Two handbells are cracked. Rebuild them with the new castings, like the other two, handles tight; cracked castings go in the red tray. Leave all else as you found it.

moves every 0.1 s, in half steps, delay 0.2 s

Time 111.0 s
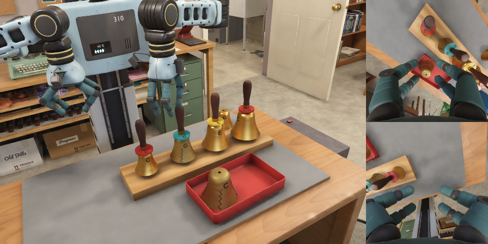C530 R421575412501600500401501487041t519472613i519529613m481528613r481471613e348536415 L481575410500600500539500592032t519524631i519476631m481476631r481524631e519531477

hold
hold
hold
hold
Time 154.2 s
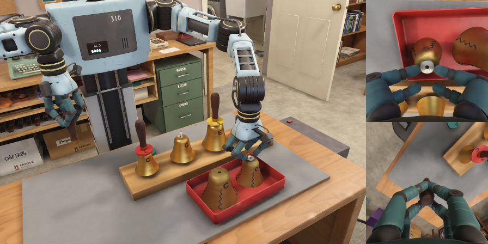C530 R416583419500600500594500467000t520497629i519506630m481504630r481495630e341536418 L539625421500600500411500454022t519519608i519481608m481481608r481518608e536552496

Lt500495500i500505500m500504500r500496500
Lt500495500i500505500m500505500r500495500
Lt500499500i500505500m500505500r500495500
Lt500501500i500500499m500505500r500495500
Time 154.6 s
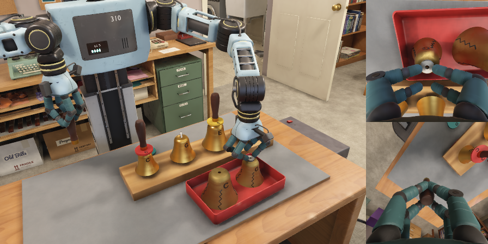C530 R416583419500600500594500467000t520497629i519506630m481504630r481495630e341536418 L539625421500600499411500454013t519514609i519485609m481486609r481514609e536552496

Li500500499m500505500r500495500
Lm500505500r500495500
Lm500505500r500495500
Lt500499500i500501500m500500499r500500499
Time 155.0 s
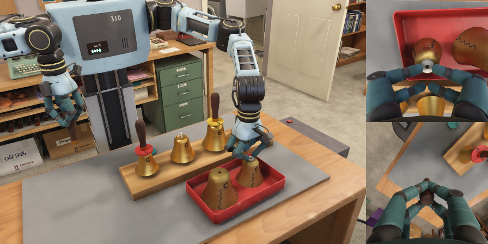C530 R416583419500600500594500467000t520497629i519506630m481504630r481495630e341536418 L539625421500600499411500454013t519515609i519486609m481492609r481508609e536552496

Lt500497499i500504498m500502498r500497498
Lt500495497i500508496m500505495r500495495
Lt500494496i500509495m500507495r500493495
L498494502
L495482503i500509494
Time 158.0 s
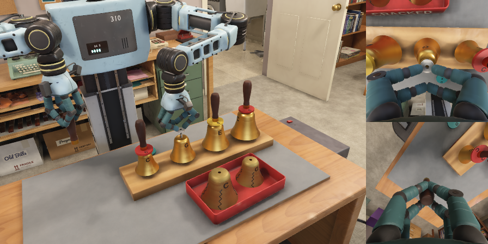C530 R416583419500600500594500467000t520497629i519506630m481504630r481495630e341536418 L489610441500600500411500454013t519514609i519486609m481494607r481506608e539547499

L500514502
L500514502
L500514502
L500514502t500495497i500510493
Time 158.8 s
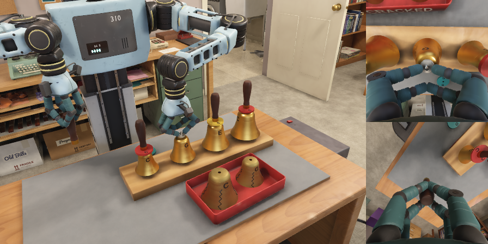C530 R416583419500600500594500467000t520497629i519506630m481504630r481495630e341536418 L489615441500600500411500454013t519514609i519486609m481494607r481506608e538549498

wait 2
Lt500497499i500506497m500503498r500497498
L500498502t500499500i500501500m500501500r500499500
L500486502t500502500i500498500m500498500r500502500
L499472504t500504500i500496500m500496500r500504500
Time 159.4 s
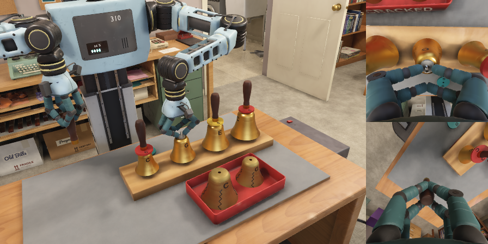C530 R416583419500600500594500467000t520497629i519506630m481504630r481495630e341536418 L489615441500600499411500454013t519515609i519486609m481494608r481506608e538550498

L491454509t500510500i500490500m500486500r500514500
L478446515t500516506i500485505m500480504r500520504
L453474530t500510503i500489503r500518504
L431514543i500493503m500488504
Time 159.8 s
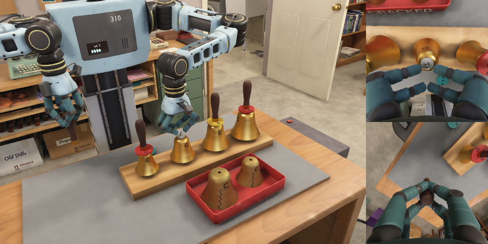C530 R416583419500600500594500467000t520497629i519506630m481504630r481495630e341536418 L487609442500600499411500454029t519523610i519478610m481483609r481516609e539547498

L420554549r500506502
L418580549
L421592547
L423594546
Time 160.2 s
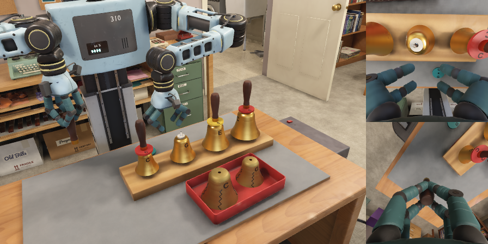C530 R416583419500600500594500467000t520497629i519506630m481504630r481495630e341536418 L476615449500600500411500454040t519528612i519472613m481472613r481528612e536551495

L431584543
L440572538
L455556530
L469540522
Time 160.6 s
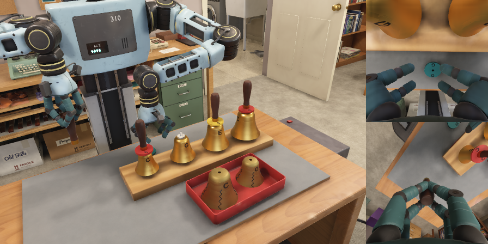C530 R416583419500600500594500467000t520497629i519506630m481504630r481495630e341536418 L465628455500600500411500454040t519528612i519472613m481472613r481528613e530560491

L482524514
hold
hold
hold
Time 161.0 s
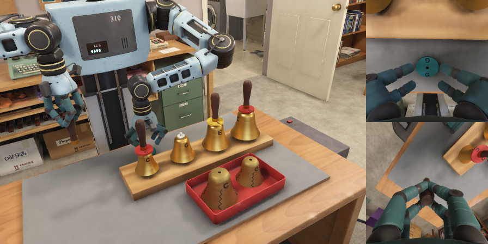C530 R416583419500600500594500467000t520497629i519506630m481504630r481495630e341536418 L460635458500600500411500454040t519528612i519472613m481472613r481528613e527564490

hold
L502506502
L502516502
L502528502
L500534502
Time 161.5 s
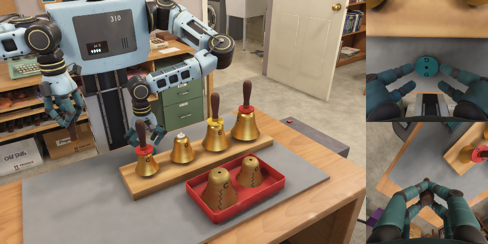C530 R416583419500600500594500467000t520497629i519506630m481504630r481495630e341536418 L459636458500600500411500454040t519528612i519472613m481472613r481528613e527564490

L502534502
L502528502
L500518502500500500500
L500508502
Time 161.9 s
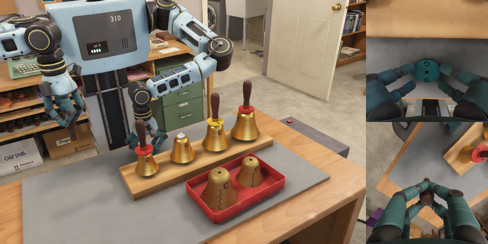C530 R416583419500600500594500467000t520497629i519506630m481504630r481495630e341536418 L460642458500600500411500454040t519528612i519472613m481472613r481528613e526567491

hold
hold
hold
Lt500497497i500502497m500503497r500498497
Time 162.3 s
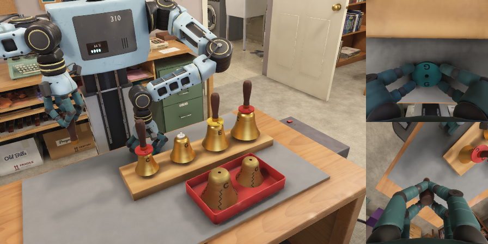C530 R416583419500600500594500467000t520497629i519506630m481504630r481495630e341536418 L460643458500600500411500454038t519527611i519472612m481473612r481527612e526567491

hold
Li500502497r500498497
Lt500496499i500503498m500503498r500497498
Lt500496500i500504499m500504499r500496499
Lt500495499i500504499r500496499
Lt500495500i500504500m500504500r500495500
Lt500499500i500501500m500501500r500495500
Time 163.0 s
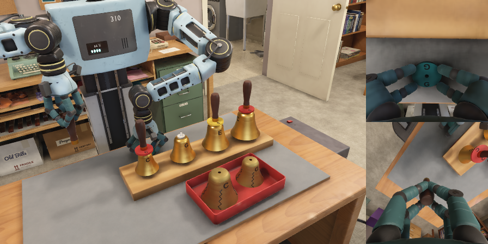C530 R416583419500600500594500467000t520497629i519506630m481504630r481495630e341536418 L460643458500600500411500454030t519522610i519476609m481476609r481524609e526567491

Lt500499499i500502499m500502499r500499499
Lt500497497i500505497m500505497r500496497
Lt500495497i500508496m500508496r500494496
Lt500496498i500506497m500506497r500495497
L502492502
L502480500
L509458495e511474495
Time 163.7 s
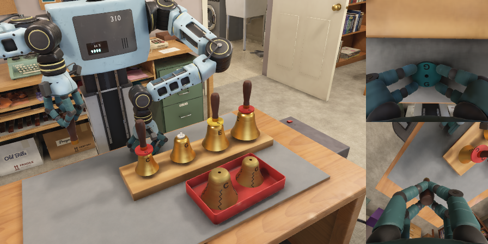C530 R416583419500600500594500467000t520497629i519506630m481504630r481495630e341536418 L460643458500600500411500454029t519522609i519477610m481477610r481522609e526567491

L520436489
L538416477
L553402467
L564392459i500507496m500507496r500493496
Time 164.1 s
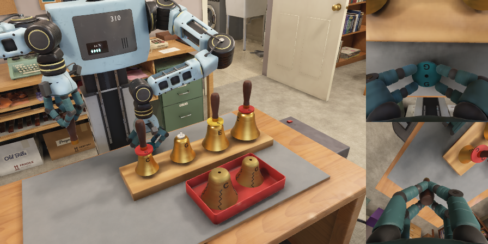C530 R416583419500600500594500467000t520497629i519506630m481504630r481495630e341536418 L462634456500600499411500454029t519522609i519477610m481477610r481522609e529562491

L569388455t500495498i500508496m500508496
L574390452t500495497i500508495m500508495
L580398449
L585422445
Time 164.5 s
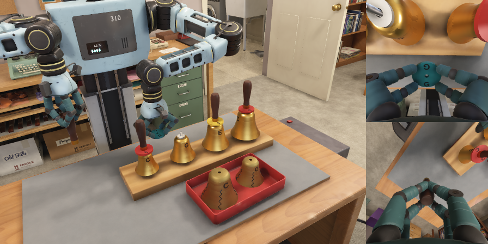C530 R416583419500600500594500467000t520497629i519506630m481504630r481495630e341536418 L474616448500600499411500454029t519522609i519477610m481477610r481522609e535551494

L587454444r500492496
L573486454
L551510467
L529520484
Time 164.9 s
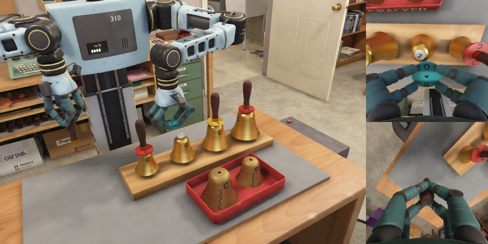C530 R416583419500600500594500467000t520497629i519506630m481504630r481495630e341536418 L489606438500600500411500454029t519522609i519477609m481477609r481522609e538546497

hold
L504508501
hold
hold
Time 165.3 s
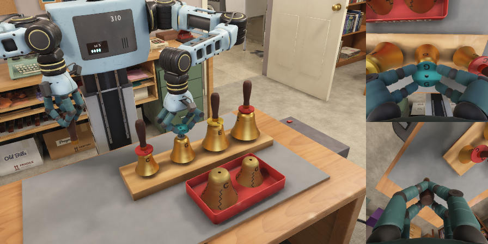C530 R416583419500600500594500467000t520497629i519506630m481504630r481495630e341536418 L491609437500600500411500454029t519522609i519477609m481477609r481522609e538547497

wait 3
L498502502
L498506500
L500510500
L500512502
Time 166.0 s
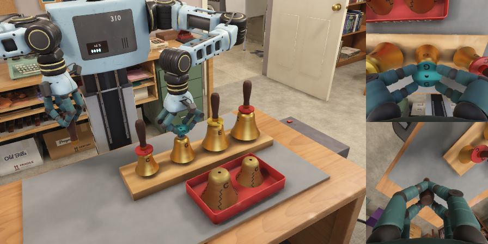C530 R416583419500600500594500467000t520497629i519506630m481504630r481495630e341536418 L491609437500600500411500454029t519522609i519477609m481477609r481522609e538547497

L500514502
L499514504
L499514504
L499514504
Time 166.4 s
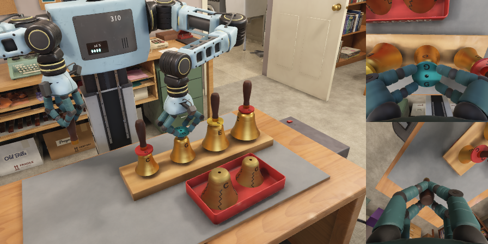C530 R416583419500600500594500467000t520497629i519506630m481504630r481495630e341536418 L491611436500600500411500454029t519522609i519477609m481477609r481522609e538548497

L500512502
hold
hold
Lt500495498i500508496m500508496r500492495
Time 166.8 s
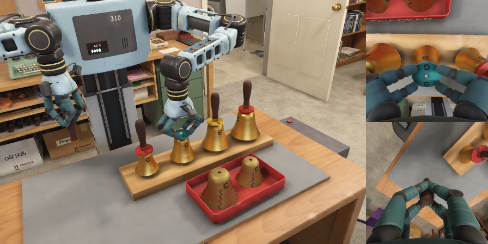C530 R416583419500600500594500467000t520497629i519506630m481504630r481495630e341536418 L491614436500600500411500454029t519522609i519477609m481477609r481522609e537549497

L500498502t500498499i500504498m500504498r500496498
R502498502 L500494502t500501500i500499500m500499500r500501500
R513498508500498500500 L500484502t500502500i500498500m500498500r500502500
R526498516500496500500 L502468502t500504501i500497502m500497502r500504501
R548498529500494500500 L505446505t500506504i500495504m500495504r500506504
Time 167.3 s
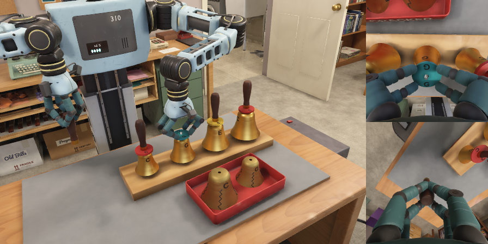C530 R417583419500600500594500467000t520497629i519506630m481504630r481495630e341536418 L491612436500600500411500454031t519523609i519476609m481476609r481523609e538549497

R571500538500492500500 L510426512m500496503
R594500548500488500500 L525406522t500503502i500497502
R611500556500486498500 L542394534r500501501
R623498560500484498500 L556390544
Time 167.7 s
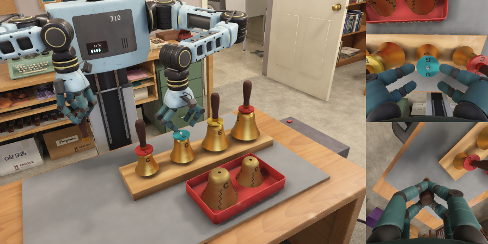C530 R427583424499600500596501471000t520497629i519506630m481504630r481495630e353536413 L492602438500600499411500454040t519528613i519472613m481472612r481528613e539544499

R629498559500484498500 L565394554
R632498553500484498500e648490499 L578414564
R632498549500482498500 L591436573
R634498541498482498500 L600456581
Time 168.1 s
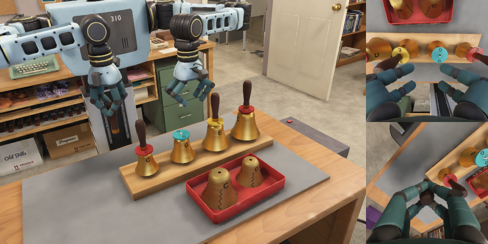C530 R451583434499600501598501481000t520497629i519506630m481504630r481495630e377536409 L505583447500600499411499454041t519528613i519471613m481472612r481528613e545538510

R636498536498484498500 L605470584
R636500523498484498500 L607476584
R634502511500484498500 L605480584
R620506497501484496500 L594480576
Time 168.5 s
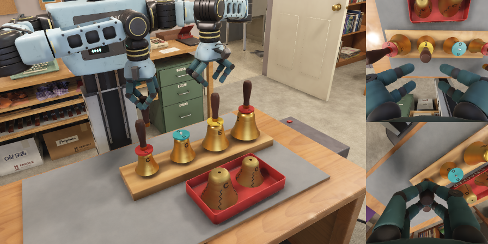C530 R474583439498600500600502491000t520497629i519506630m481504630r481495630e400534414 L523578460500600499411499454041t519528613i519471613m481472612r481528613e549536529

R599514488501486496500 L581482566
R565522485 L561486551
R534528489 L543490536
R513522494 L523494521
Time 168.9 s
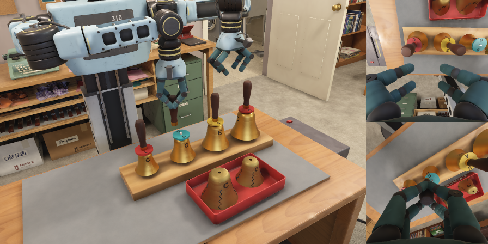C530 R490585437499600501600501497000t520497629i519506630m481504630r481495630e415535422 L536576470499600499411499454041t519528613i519471613m481472612r481528613e548536544

R503512496
hold
hold
hold
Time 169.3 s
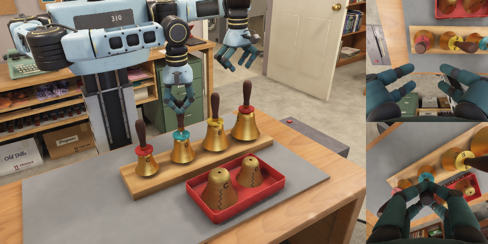C530 R492588436500600500600500498000t520497629i519506630m481504630r481495630e416536423 L539575472500600500411500454041t519528613i519471613m481472612r481528613e547536547

hold
hold
R496498499 L494498499
R494498499
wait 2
L496498501
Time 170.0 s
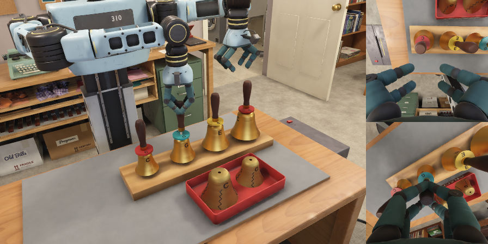C530 R491588436500600500600500498000t520497629i519506630m481504630r481495630e416536423 L539575472500600500411500454041t519528613i519471613m481472612r481528613e547536547

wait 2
R496500499
hold
R496504497
R496508499
R496512499
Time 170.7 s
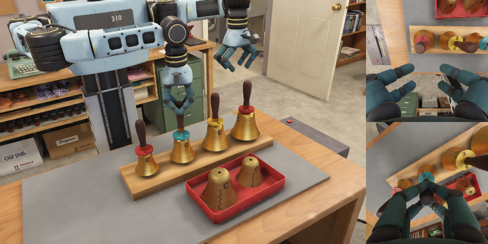C530 R491589436500600500600500498000t520497629i519506630m481504630r481495630e416536423 L538575472500600500411500454041t519528613i519471613m481472612r481528613e547536547

R496512501
R498510502
hold
hold
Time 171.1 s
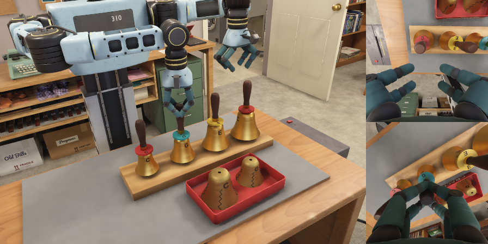C530 R491591436500600501600500498000t520497629i519506630m481504630r481495630e416537422 L538575472500600500411500454041t519528613i519471613m481472612r481528613e547536547

R496498501
hold
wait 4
R498500500500546500500
R498500500500592500500
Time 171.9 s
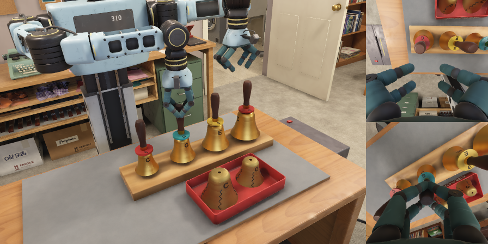C530 R491591436500600500600500498000t520497629i519506630m481504630r481495630e416537422 L538575472500600500411500454041t519528613i519471613m481472612r481528613e547536547

R498500500500626502500
R496500501500636502500
R496500501498640502500
R496500501498642500500
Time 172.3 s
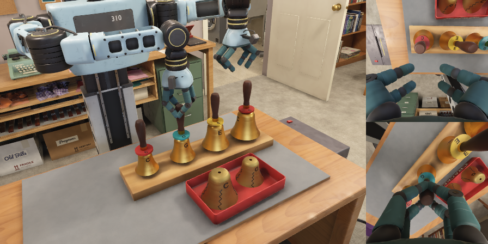C530 R491591436500600500587500450000t520497629i519506630m481504630r481495630e416537423 L538575472500600500411500454041t519528613i519471613m481472612r481528613e547536547

R498500502498642500500
R498500502500642500500
R498500502500642500500
R496500501500642500500
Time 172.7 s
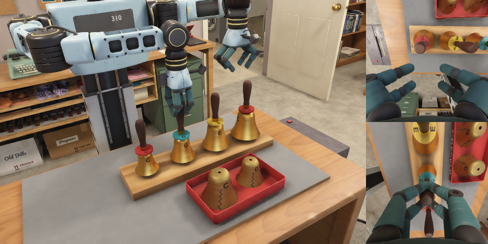C530 R491591436500600500523500403000t520497629i519506630m481504630r481495630e416537423 L538575472500600500411500454041t519528613i519471613m481472612r481528613e547536547

R496500499500642500500
R496500499500642500500
R496500501500642502500
R498500502500642502500
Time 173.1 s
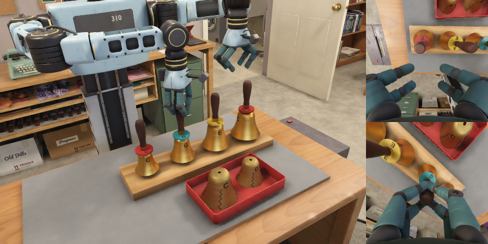C530 R491591436500600500444500417000t520497629i519506630m481504630r481495630e416537422 L538575472500600500411500454041t519528613i519471613m481472612r481528613e547536547

R498500502500642502500
R498500502500642500500
R496500501500642500500
R496500499500642500500
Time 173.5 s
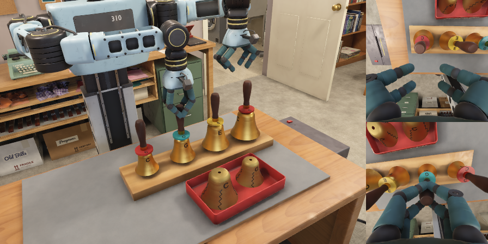C530 R491591436500600500401500485000t520497629i519506630m481504630r481495630e416537422 L538575472500600500411500454041t519528613i519471613m481472613r481528613e547536547

R496500499500642502500
R498500502500642502500
R498500502500642502500e502506502
R498500502500642500500
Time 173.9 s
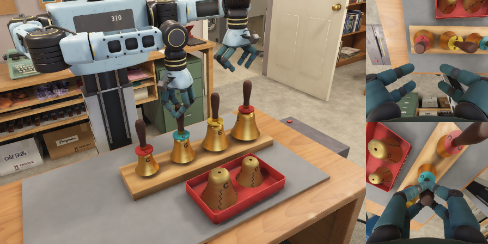C530 R491591436500600500421500562000t520497629i519506630m481504630r481495630e416537422 L538575472500600500411500454041t519528613i519471613m481472612r481528613e547536547

R496500499500642500500
R496500499500642502500
R496500501500642502500
R498500502500642502500
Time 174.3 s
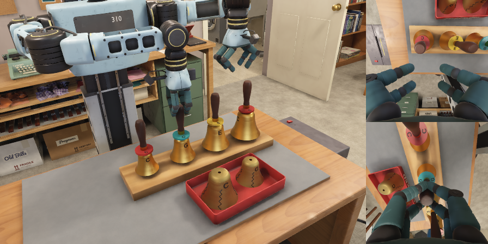C530 R491591436500600500492500600000t520497629i519506630m481504630r481495630e416538422 L538575472500600500411500454041t519528613i519471613m481472612r481528613e547536547

R496500501500642500500
R496500501500636500500
R496500499500598500500
hold
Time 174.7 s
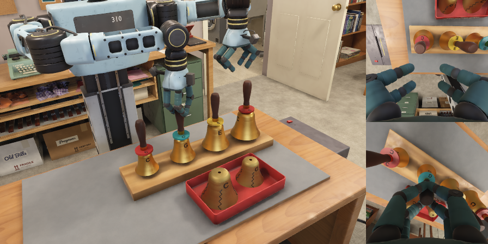C530 R491591436500600500567500574000t520497629i519506630m481504630r481495630e416538422 L538575472500600500411500454041t519528613i519471613m481472612r481528613e547536547

hold
hold
hold
hold
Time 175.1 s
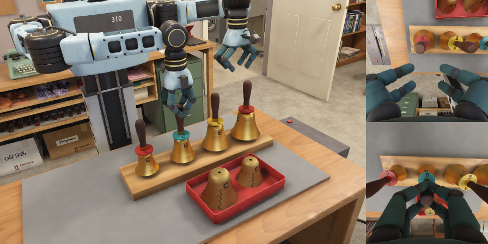C530 R491591436500600500588500548000t520497629i519506630m481504630r481495630e416538422 L538575472500600500411500454041t519528613i519471613m481472612r481528613e547536547

Lt500502502i500498502m500498502r500502502
Lt500510511i500490511m500490511r500510510
Lt500523517i500476517m500476517r500524517
Lt500531516i500468516m500468516r500532516
Lt500525509i500472510m500472510r500528510
Li500482503m500482503r500518503
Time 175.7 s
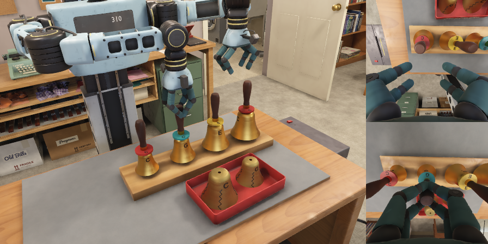C530 R491591436500600500588500548000t520497629i519506630m481504630r481495630e415538422 L538575472500600500411500454081t518549629i519452628m481452628r481548628e547536547

Rt499528479m500460461r500541462 Lt500507500
Rt499527479i500459461r500540462
Ri500460461m500461461
Rt499522482i500464467m500465467r500535467 L498498500500478500500t500489500i500512500m500513500r500488500
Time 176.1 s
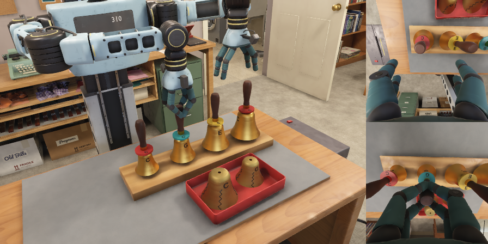C530 R491591436500600500588500548000t520497629i519506630m481504630r481495630e415538422 L538575472500600500411500454112t518565631i519434631m481435631r481566631e547536547

R498500502500496500500t499507493i500482486m500483486r500518486 L500496498500440500500r500488500
R498500502500470500500t499487501i500508499m500509499r500492499 L503494496500406500500t500489500i500512500m500512500r500489500
R496500501500426500500t499480503i500519502m500520502r500481502 L505492495500388500500t500490499i500510499m500511499r500490499
R496498501500388500500t499481503i500519503m500520503r500481503 L505492495500382500500t500490500i500511500m500512500r500489500
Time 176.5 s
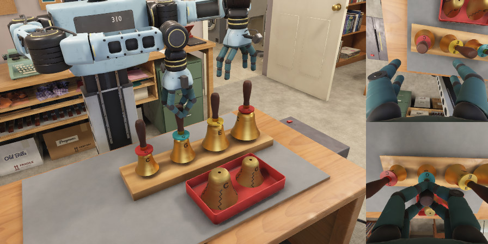C530 R491592436500600500583500556000t519491628i519507628m481507628r481493628e416538422 L539574472500600500433500426092t518554632i519446631m481447631r481554632e547536546

R496498501500368498500t500488502i500516503 L505494495500380500500t500489500i500511500m500512500r500489500e501494492
R498498502500360498500t500497501i500506501m500506501r500494501e504508503 L505494495500378500500t500489500i500512500m500513500r500489500
R498498502500358498500t500501500i500501500m500501500r500499500 L505494493500378500500t500489500i500512500m500512500r500489500
R498498502500358498500t500502500i500498500m500498500r500502500 L505496493500378500500t500489500i500512500m500512500r500489500
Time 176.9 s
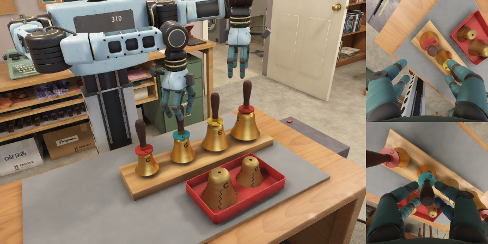C530 R491591436500600500522500598031t519476631i519524631m481524631r481476631e416538422 L540574471500600500497500400066t518541631i519459631m481460631r481542631e547536545

R498498500500358498500t500502500 L505496493500378500500t500488500i500512500m500512500r500489500
R496498501500358500500t500502500i500498500m500498500r500502500 L507496493500378500500t500488500i500512500m500512500r500488500
R496498501498356500500i500498500m500498500r500502500 L507496493500378500500t500488500i500512500m500511500r500488500
R496498501500356498500 L507498493500378500500t500494500i500506500m500505500r500489500
